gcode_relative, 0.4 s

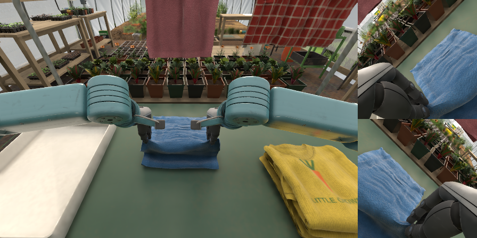R 524 -101 105, -3 0 -100, 100 0 -3, 1, tips 15 37 125, 22 53 126, 4 53 126. L 528 100 106, -2 0 -100, -100 4 2, 0, tips 15 -38 125, 22 -51 126, 8 -48 125. Base. Head 0 40. Camera 207 0 448, 77 0 -64, 0 -100 0

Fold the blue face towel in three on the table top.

T1 G91 G1 X-52.0 Y-0.3 Z6.3 A-0.3 B2.1 C0.0 S0.0
T2 G91 G1 X-54.1 Y0.9 Z6.1 A0.1 B2.0 C2.3 S0.0
